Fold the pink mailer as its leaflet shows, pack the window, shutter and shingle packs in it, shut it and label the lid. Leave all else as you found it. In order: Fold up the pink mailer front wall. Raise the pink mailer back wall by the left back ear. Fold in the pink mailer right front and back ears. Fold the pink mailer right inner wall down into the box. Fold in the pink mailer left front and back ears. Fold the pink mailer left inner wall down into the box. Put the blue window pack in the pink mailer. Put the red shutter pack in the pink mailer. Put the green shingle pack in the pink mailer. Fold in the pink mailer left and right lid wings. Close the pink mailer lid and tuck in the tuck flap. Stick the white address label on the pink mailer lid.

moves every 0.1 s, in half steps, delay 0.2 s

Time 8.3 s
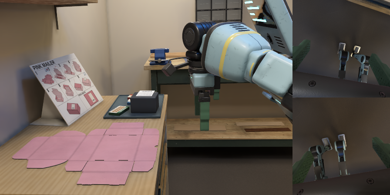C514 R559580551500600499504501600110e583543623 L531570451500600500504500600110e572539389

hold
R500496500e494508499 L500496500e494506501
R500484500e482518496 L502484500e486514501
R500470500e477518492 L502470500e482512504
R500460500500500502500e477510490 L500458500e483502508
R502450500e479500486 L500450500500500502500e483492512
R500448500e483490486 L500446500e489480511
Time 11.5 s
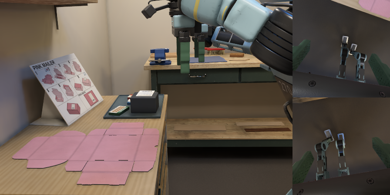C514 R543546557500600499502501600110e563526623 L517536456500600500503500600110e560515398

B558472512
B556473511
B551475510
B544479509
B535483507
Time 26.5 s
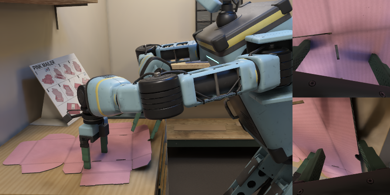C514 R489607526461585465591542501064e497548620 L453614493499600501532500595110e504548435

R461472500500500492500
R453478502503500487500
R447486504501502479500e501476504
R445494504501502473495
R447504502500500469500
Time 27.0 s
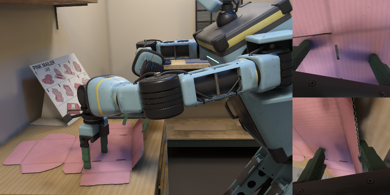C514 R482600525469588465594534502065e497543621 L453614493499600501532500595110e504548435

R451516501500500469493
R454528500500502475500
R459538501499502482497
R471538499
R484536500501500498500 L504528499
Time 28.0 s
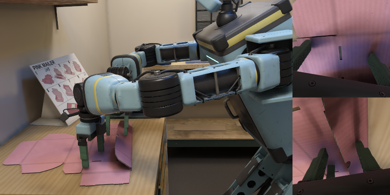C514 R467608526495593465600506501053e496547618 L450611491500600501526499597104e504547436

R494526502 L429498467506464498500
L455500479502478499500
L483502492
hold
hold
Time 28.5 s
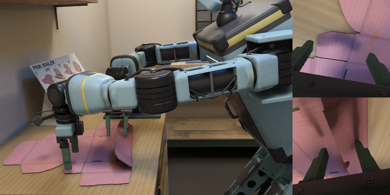C514 R467608526496594465600505501051e496547617 L435609484500600505499495600100e502547443

hold
hold
hold
hold
L494504500
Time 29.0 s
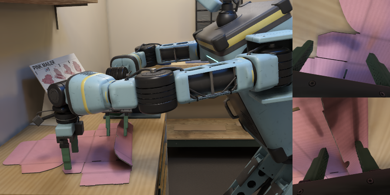C514 R467608526496594465600505501050e496547617 L435609484500600505499495600100e502547442

hold
hold
hold
hold
hold
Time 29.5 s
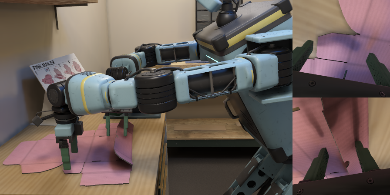C514 R467608526496594465600505501050e496547617 L435609484500600505499495600100e501547443

hold
hold
hold
hold
hold
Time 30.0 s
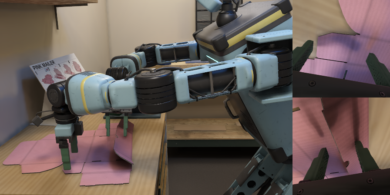C514 R467608526495594465600505501050e496547617 L435609484500600505499495600100e501547443

L498504499
L495518497500498500500
L493534496500496500500
L495530497
L498516501
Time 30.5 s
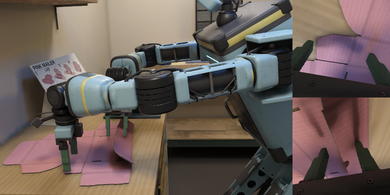C514 R467608526495594465600505501050e496547617 L434613483500600505498495600100e501548444

L497506505
L496506509
L497506513
L498504515
hold
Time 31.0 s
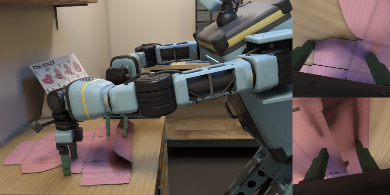C514 R467608526495594465600506501050e496547617 L434614484500600504497496600100e501549445

L498504509
hold
hold
L498500509
L499494511
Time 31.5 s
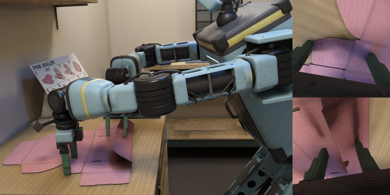C514 R467608526495594465600505501050e496547617 L434614485500600504497496600101e501549446

L499488511
L499482513506500500500
L500472515515500500500
L500462516523500500500
L501456520531500500500
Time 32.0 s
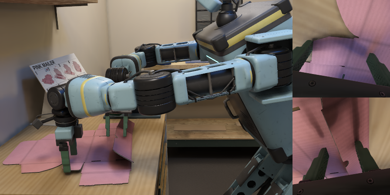C514 R466609526495594465600506501050e496547617 L434610486499600507497493600101e501548444

L500454525537500500500
L501454529541500499500
L502460531539502500500
L500478523527502499500
hold
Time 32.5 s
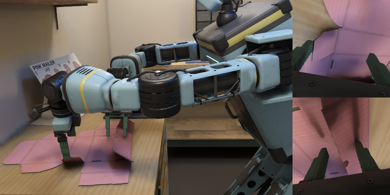C514 R466609526495594465600506501050e496547617 L434598490498593536498464593101e504547436

hold
L500506508
L501508502504500499481
L501516473506500498500
L503528441508500498463
L503556433
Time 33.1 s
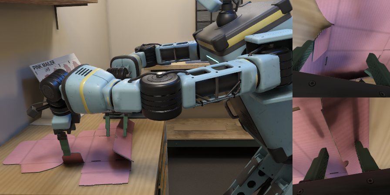C514 R466609526495594465600506501050e496547617 L434596490498592540498460592098e504548435

L500572446502498499485
L499554482500500500500
L497516511500500500496
L496486524
L496474524498500501494
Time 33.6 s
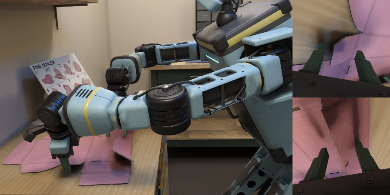C514 R466609526495594465600506501050e496547617 L435609478499590543497457590054e508554430

L496470526494500500500
L497474530489500499492
L497484530481500499500
L497494530473500499489
L497504528467500498500
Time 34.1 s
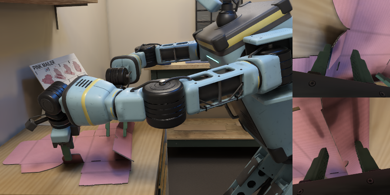C514 R466609526495594465600506501050e496547617 L434603485499592539497461592036e506551433

L495512520465500499485
L492518508465500499500
L491520498467500498500
L493514498479500499500
hold
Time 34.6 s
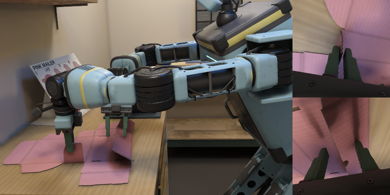C514 R466609526495594465600506501050e496547617 L434604490500599510497490599010e500545446

hold
L498502501500500500490
L498502501
hold
hold
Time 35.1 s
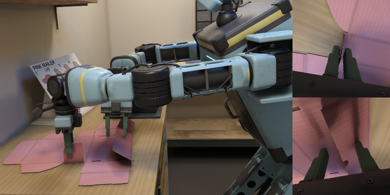C514 R466609526495594465600506501050e496547617 L433605490500600501497499600003e499545450

hold
hold
L504498499499500513505
L508492500499498527500
L510490499498498533500
L512490499498500532500e522484441
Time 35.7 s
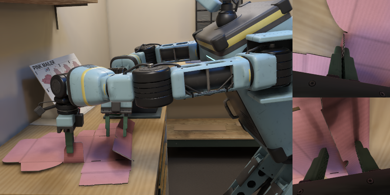C514 R466609526495594465600506501050e496547617 L434605490493600500497500600002e500544448

L515492500499500529500
L521490501500500525500
L533492502500500515500
L545492505501502504500
L553498511
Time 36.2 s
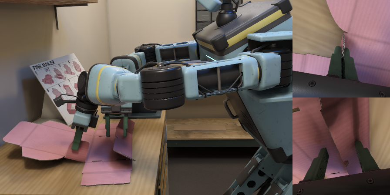C514 R467609526496594465600505501051e496547617 L439602489465593498495500600002e506541430

L555504512503504495505
L553514513
L551524513
L549534512
L542540512
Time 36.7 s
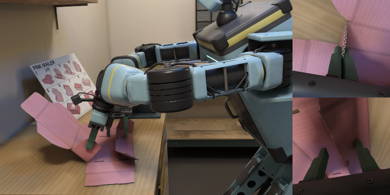C514 R467609526496594465600505501051e496547617 L451602489463593498495500600003e510541424

L527532509
L513520509
hold
hold
L502522508
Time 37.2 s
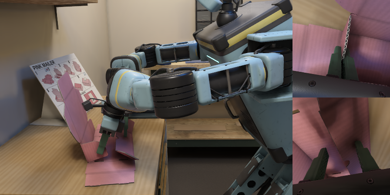C514 R467609526496594465600505501051e496547617 L456606490464593498495500600003e511543422

L504536507
L502548506
L500548506
L499548504501504496500
L501546502
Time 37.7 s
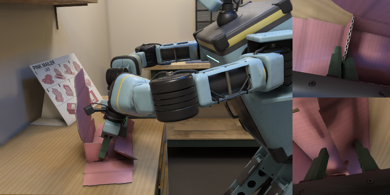C514 R467609526495594465600506501050e496547617 L457611490464593499496500600003e511546423

L501542502
hold
hold
L501538502501502496490
hold
hold
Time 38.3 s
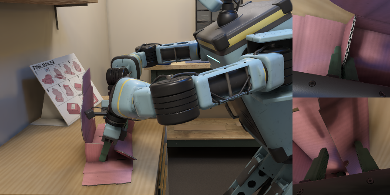C514 R467609526495594465600506501050e496547617 L458613491463593499496500600003e511547423

R496516499
R496504501502496499500
R499490502501494498503
R512484505500496494500
R531484506501498489493
R545490513
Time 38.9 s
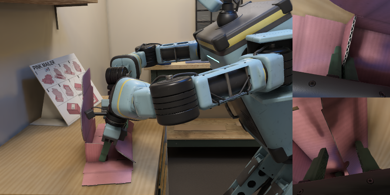C514 R467607526497594465600505504053e496547617 L458613491463593499496500600002e511547423

R550496524501500498497e512490536
R543504546498500501500e522494558
R532510566496500501500e533502576
R524516576496500501500e540506582
R522514577497498503500e543502578
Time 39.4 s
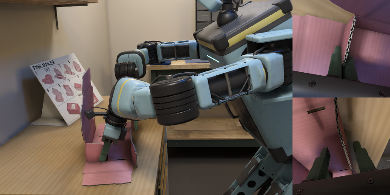C514 R478605532501594465600501504045e498545625 L458613491463593499496500600002e511547423

R514514577494498502500
R501514576490500501496
R479512570488500501500
R455512557488500501500
R432510532488500501500
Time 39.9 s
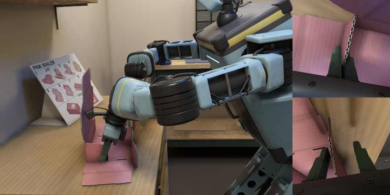C514 R483608555498591459600504504041e514547650 L458613491463593499496500600002e511547423

R422508508488498503500
R424506479491498504500e473508470
R431506456493500504505e461508452
R447506433493500504500e459510447
R468506432493500504511
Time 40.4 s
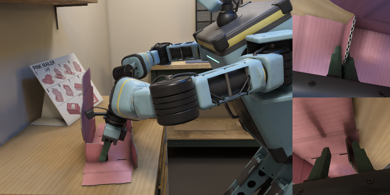C514 R468610559497587450600507505041e514550649 L458613491463593499496500600002e511547423

R486504487494500502500
R492502550494500500514
R491500583493500498500
R487500582493500498519
R476502566496500499500
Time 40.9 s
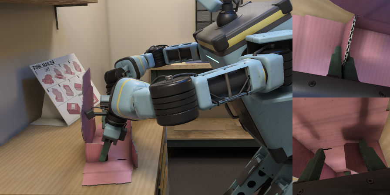C514 R461610553495584445599509505071e510552644 L458613491463593499496500600002e511547423

R470504549496500499525
R464504530496500499500
R464502512
R476502502
hold
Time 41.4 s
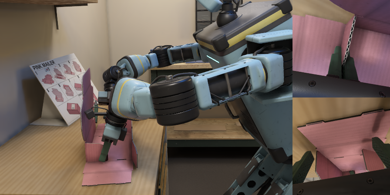C514 R454610570495581441600509504110e515554650 L458613491463593499496500600002e511547423

R496502501500500500500
R496502499
R495504495
R495504472e486496485
R498504453500500500497e480494478
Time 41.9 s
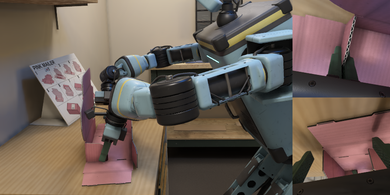C514 R452610570496581441600509504110e515554649 L458613491463593499496500600002e511547423

R513502455502500499500
R530504471
R534504479502500499477
R527504476502500499460
R515504463502500499471
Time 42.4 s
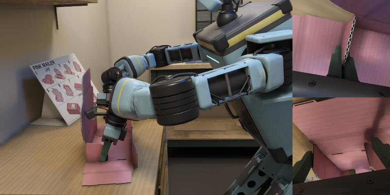C514 R457610560495581442600509504093e513553647 L458613491463593499496500600002e511547423

R505504449504498499483
R500502446504498501500
R497502451505500503500
R497504455507502502500
R497502455506502500518
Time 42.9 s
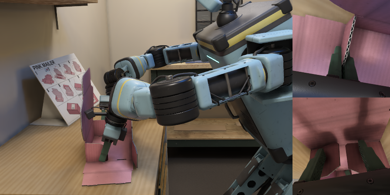C514 R460610549495583445599510505062e508552641 L458613491463593499496500600002e511547423

R499502457506500500500
R499502459508500500537
R499502465508500500500
R497502474506500500493
R494502500500500500500e498492499
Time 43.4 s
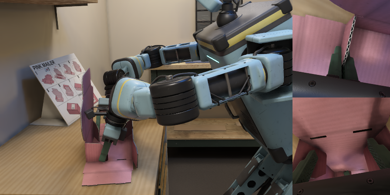C514 R461610538494587451599510505105e502551631 L458613491463593499497500600002e511547423

R493502522496500499468 Le498510507
R493502535494500500500
R494500539492498500484
R492498564493490506500
R488492588498478515492
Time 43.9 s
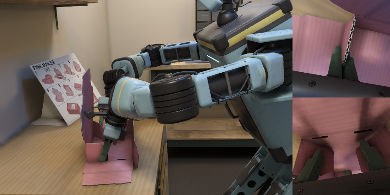C514 R460610543494585448599511505056e504550636 L458613491463593499497500600002e511547423

R487490582500466525500
R487494559502458532492
R485494545503454536500
R484494541503454536492
R484494541503454536500
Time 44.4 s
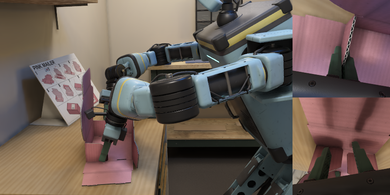C514 R458608560490584446590531531040e512551647 L458613491463593499497500600002e511547423

R484496541503454536492
R484496541503454536500
R486496541503452536492e520498520
R486494541504452538500
R484494541504454538493
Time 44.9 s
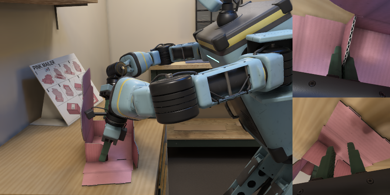C514 R455605571485581444554554564018e519552654 L458613491463593499497500600002e511547423

R484496541503454536500
R486494541503454536492
R486494541503454536500
R485494539503456534500
R490498523502472522500
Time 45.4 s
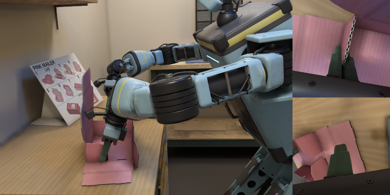C514 R451603584483577439496562579000e525553659 L458613491463593499497500600002e511547423

hold
R496504499
hold
hold
hold
R494504500
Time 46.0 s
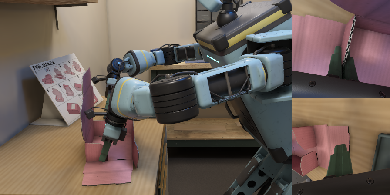C514 R450602587482576437481560578000e527553660 L458613491463593499497500600002e511547423

R494506500
R494506500
hold
hold
R501518502 L500532500507502494500
R503532503 L500526500515502496500
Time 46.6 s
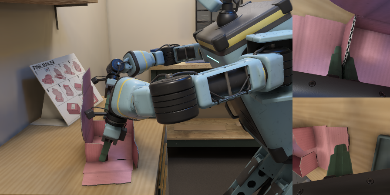C514 R450603587482576437481560578000e526553659 L458613491463593499497500600002e511547423

R503540505 L501520502517502495500
R503536503 L501514502515502496500
R504526493 L501512502512502497500
R503512479e493496496
R502504468
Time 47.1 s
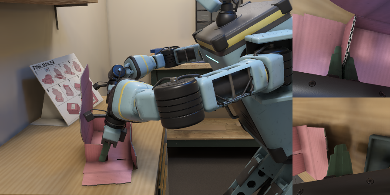C514 R451611588483576437481560578000e527556660 L457613490464593509497489599002e514548419

R500498469
R503486479496496493500
R506472482491492488500
R510478466486492485500
R514492443484496486500
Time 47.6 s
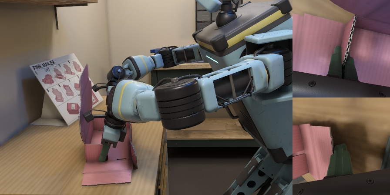C514 R452609581486575436481562576000e525556658 L457613490464593509497489599002e514548418

R514496436490500486500
R514492434497500488500
R508482446 L501512504505500497500
R504474453 L499514504503500497500
R500474467498500501500 L499514504497500497500
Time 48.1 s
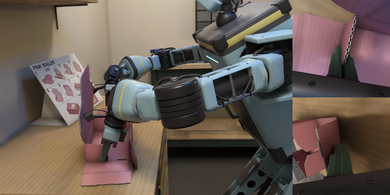C514 R455605568495571429487570571000e520557654 L458613490464593508497490599002e514548419

R498478468499500502500 L499514504495502497500
R498486476
L501514502
L501516502501502502500
hold
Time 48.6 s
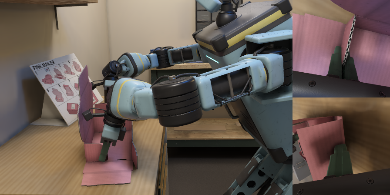C514 R455599562495570429487570570000e517555651 L458613490466594506496493600002e513547420

hold
R498502494499500502515 L501516502498502501500
R498502492497500505530 L501516502496502501500
R498502492497500505500 L501516504494502502500
R497500490497502505540 L501514502497502497500
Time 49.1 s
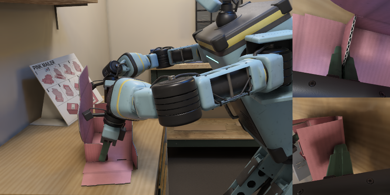C514 R455599561494570429486570570006e517555651 L458613490465594504496494600002e512547420

R498496476496502507527 L501518502497502495500
R498492459498500509517e489494489 L501522502495500495500
R496492452509502510500e476480479 L501522502494500491500
R493492450520506511500 L501522502499502488500
R493498456526508512500 L501522502500502485500
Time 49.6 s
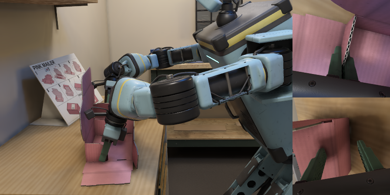C514 R455598554489568428482570569059e516556650 L458613490464593500496499600002e511547422

R492504463527508509500 L501522502500502485500
R491512465529508507500 L501522502502502483500
R490516463529508507500 L501522502502502483500
R493522473531510506500 L501522502502502483500
R497528488530510504493 L501520502502502485500
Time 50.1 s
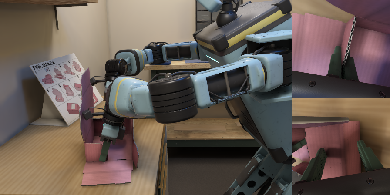C514 R454597544478582446481550584059e507548640 L458613491470595499496500600003e510547424

R502530499532510504500 L501520502501502487500
R503530505535512505479
R505528511536512505500 L498520501
R507530513534512503494
R509530512528510503500
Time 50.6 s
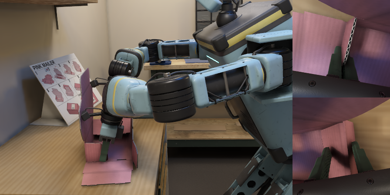C514 R454603542469592475488523597038e500543628 L458614491474597499496500600002e510546425

R511532510521508501500e490494472
R512532507516506500500
R512530505513504501488
R508522506
R503518512504500499490 L498520501
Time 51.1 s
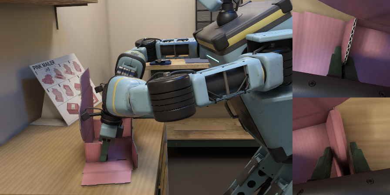C514 R458610543465594496495502600028e496541619 L458614491475597499496500600002e510546425

R502518516504500499490
R503518518504500501490
R501518518506500500490
R499518521506500500490
R499518519508500498490
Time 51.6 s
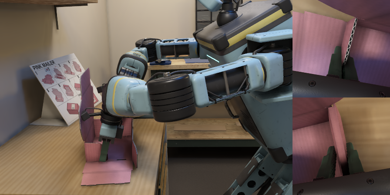C514 R458610544463593495495503600020e496541620 L458614491475597500497500600002e510546425

R500520516508500498492
R499518513508500498493
R499518511505502497494
R499518511503500497495
R501518510503500495495
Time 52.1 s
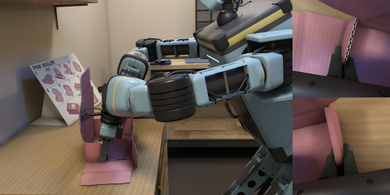C514 R458610545461592497495501600009e497541621 L458614491475597500497500600002e510546425

hold
R500518508
R498518509499500498508
R496518509500500508500
R492514508500500523508
